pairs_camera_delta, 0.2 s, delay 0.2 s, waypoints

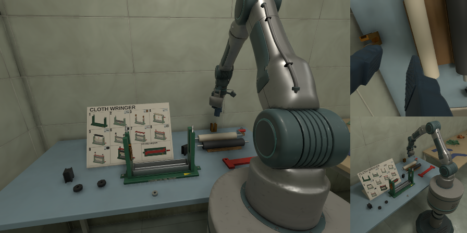R 252 -15 973, 0 87 49, -43 44 -79, 38. Base. Camera 481, -2 -94 -33

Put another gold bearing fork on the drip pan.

position x=+22 y=+7 z=+98 rotation rx=+4.5 ry=-22.1 rz=-5.7 | base forward=+0 left=-1 turn_left=+0.0
